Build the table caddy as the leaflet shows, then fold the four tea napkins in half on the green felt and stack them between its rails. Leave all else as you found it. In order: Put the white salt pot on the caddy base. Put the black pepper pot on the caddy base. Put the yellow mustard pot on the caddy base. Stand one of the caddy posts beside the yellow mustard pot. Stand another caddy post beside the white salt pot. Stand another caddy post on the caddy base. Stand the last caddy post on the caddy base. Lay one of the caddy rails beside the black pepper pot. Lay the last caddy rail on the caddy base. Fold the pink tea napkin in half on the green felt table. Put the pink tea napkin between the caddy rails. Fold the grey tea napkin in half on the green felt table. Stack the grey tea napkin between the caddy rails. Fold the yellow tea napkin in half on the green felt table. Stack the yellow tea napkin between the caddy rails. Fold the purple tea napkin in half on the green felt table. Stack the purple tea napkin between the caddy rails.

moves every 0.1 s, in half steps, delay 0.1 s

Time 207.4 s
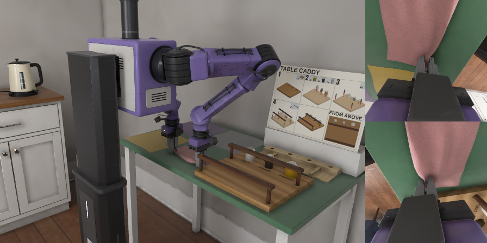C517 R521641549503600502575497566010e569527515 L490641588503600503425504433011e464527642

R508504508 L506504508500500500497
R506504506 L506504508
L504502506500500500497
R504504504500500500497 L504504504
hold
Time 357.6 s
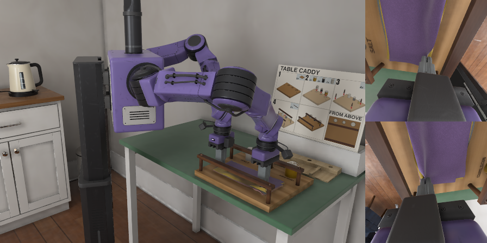C517 R570629489500600500575500566002e530534426 L538629525500600500425500434002e515521586

hold
R498498498500500500515 L496500498500500500515
R494498494 L494500494
R492500492 L492500492
R492500492 L492498492
R494498494 L494496494
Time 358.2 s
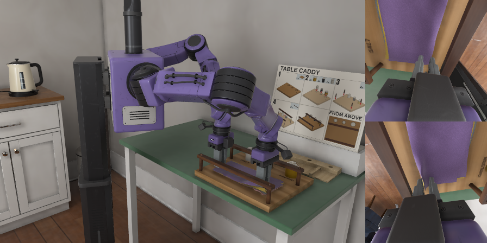C517 R570629488500600500575500566017e529534425 L538629524500600500425500434017e515521586

R496494498 L496494498
R498494500
hold
hold
hold
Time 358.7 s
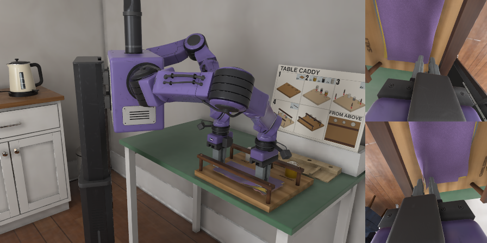C517 R569628487500600500575500566017e529534425 L537628524500600500425500434017e515520585

R500496500 L502494500
R500490500 L500488500
R500482502 L500482500
R502476502498500500505 L500476502500498500505
R504470504 L504470504
R506466506498500500508 L506466506500498502509
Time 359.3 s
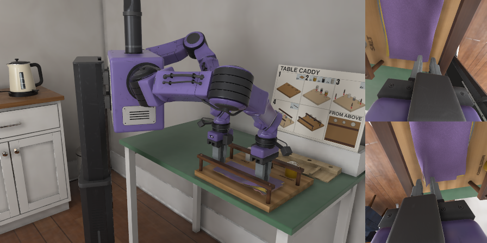C517 R569625487500600500575500566022e528533424 L537625524500600500425500434022e515519586

R511464509 L511466509
R513466513500500500507 L513466511500500500506
R515470513 L515470513e499492522
R513476513500500500503 L515476513500502500504e499494522
R511482511 L513482511e501498516
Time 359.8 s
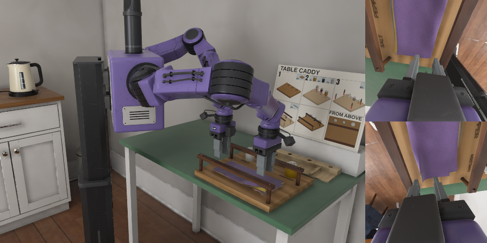C517 R572618490500600500575500566040e529530425 L539618526500600500425500433040e513515589

R509486510 L508486508
L504492504
hold
hold
hold
R502504502500500500496
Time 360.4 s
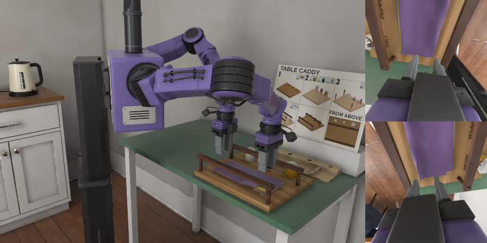C517 R573616491500600499575500566040e530529427 L541616527500600500425500434040e513514592

R506508504
R510516507500500500495
R513520509502500500495
R515526511e517514517
R519530513502500500495e519516519
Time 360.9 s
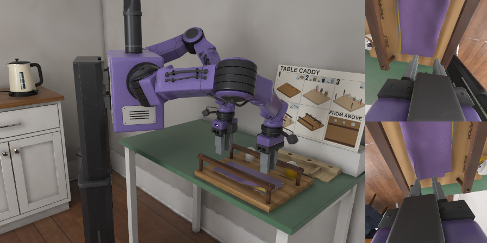C517 R575618492500600500575500566031e531529429 L541616527500600500425500434040e513514592

R519534513e521516523
R521534513500500500495e521514525
R519532513
R517532513500500500495
R513530511
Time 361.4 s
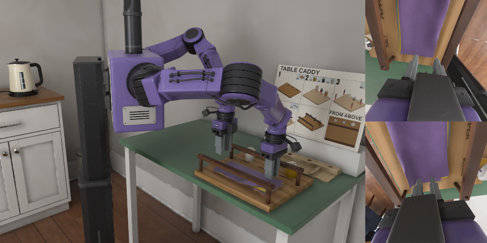C517 R579626495500600500575500566016e536532433 L541616527500600500425500434040e513514592

R511530509500500500495
R508526506
R506520504500500500497
R504514502
R502512502502500498497
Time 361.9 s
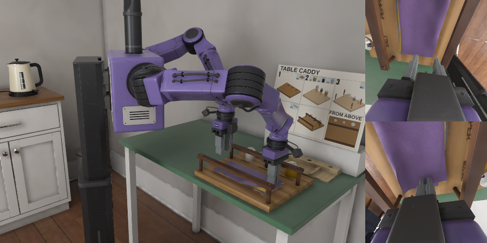C517 R581631497499600500575501566006e539534438 L541616527500600500425500434040e513514592

hold
hold
R500500500500500500500
hold
hold
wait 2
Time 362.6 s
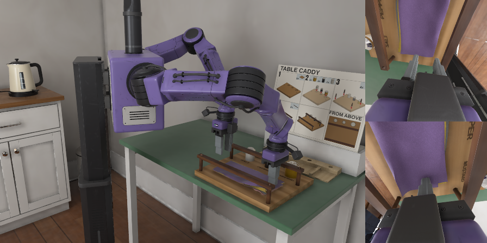C517 R581633497500600501575500566000e539535438 L541616527500600500425500434040e513514592

hold
R500502502
hold
R500504500
hold
R500502500
R500502500
R500502504
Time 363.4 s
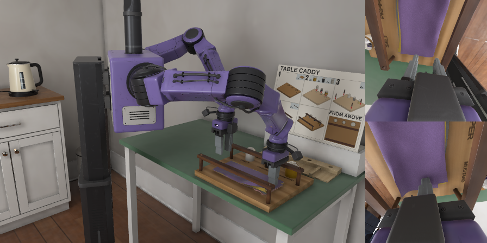C517 R581633497500600501575500566000e539535438 L541616527500600500425500434040e513514592

R502502506
R504502508
R504502508
R504502508
R504502508
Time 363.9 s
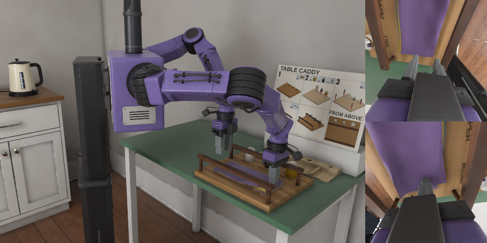C517 R582634498500600501575500566000e540536439 L541616527500600500425500434040e513514592

R504504508
R504504508
hold
hold
hold
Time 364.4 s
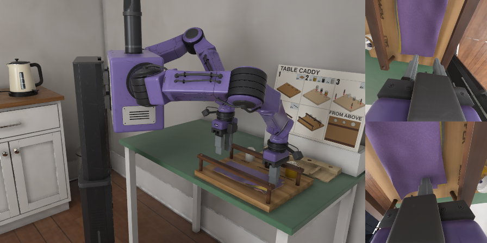C517 R583634500500600500575500566000e541536441 L541616527500600500425500434040e513514592

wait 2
R500496500
R500490500500500500507
R500480500
R498474500498500500510
R494470496
R489472491500500500515
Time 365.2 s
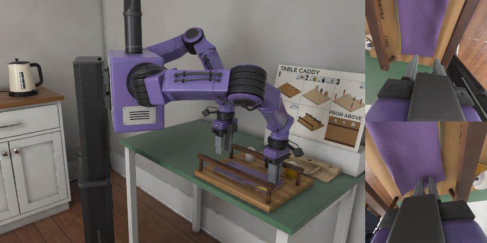C517 R583631499500600500575500566014e540534440 L541616527500600500425500434040e513514592

R485474483
R481476477500500500511
R477480473
R477484473498498500505
R475490475
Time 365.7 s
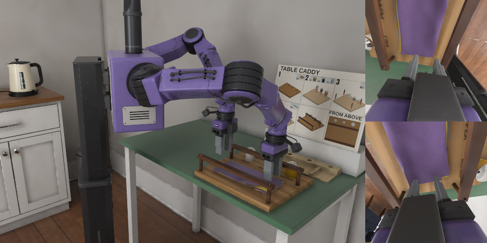C517 R579626495500600500575500567045e537531435 L541616527500600500425500434040e513514592

R477494477500500500504
R477500479
R481504481
R485508487
R489512491e496512492
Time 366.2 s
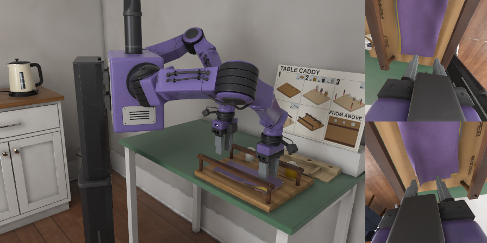C517 R574625490500600500575500567049e532531429 L541616527500600500425500434040e513514592

R494516496e498512494
R496520498
R500516500
R500514500
hold
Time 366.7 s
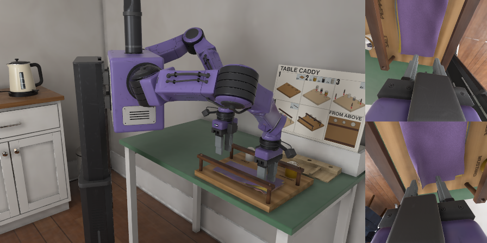C517 R573629489500600500575500567049e532533428 L541616527500600500425500434040e513514592

hold
R500500500
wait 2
R502500502
R504500504
R506500506
R506502508
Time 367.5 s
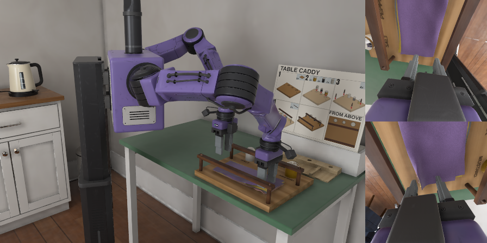C517 R574629490500600500575500567049e532533429 L541616527500600500425500434040e513514592

R507502510
R509502510
R509502510
R509502510
R509504510
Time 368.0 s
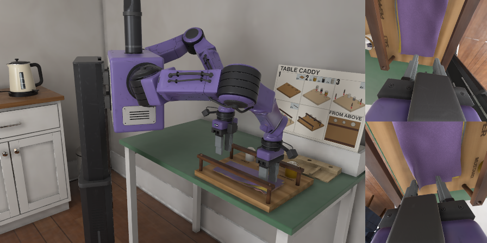C517 R575630491500600500574500567049e534533431 L541616527500600500425500434040e513514592

R509504510
R509504510
R507504510
R507504510
R507506510
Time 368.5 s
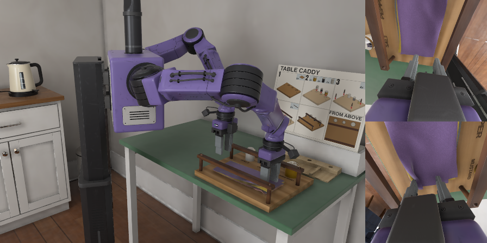C517 R577631494500600500575500567049e536533434 L541616527500600500425500434040e513514592

R507506510
R506508508
R506508506
R504506506
hold
